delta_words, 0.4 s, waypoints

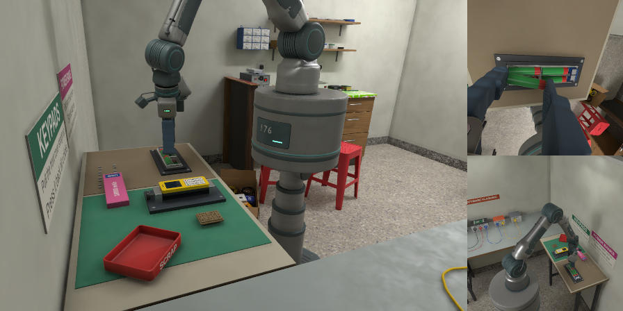R -184 276 884, -4 97 24, -16 -25 96, 63. Base. Camera 351, 1 34 94, 100 -3 0

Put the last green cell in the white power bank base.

R right 10 down 10 away 6 ccw 12 close 6 B500500500
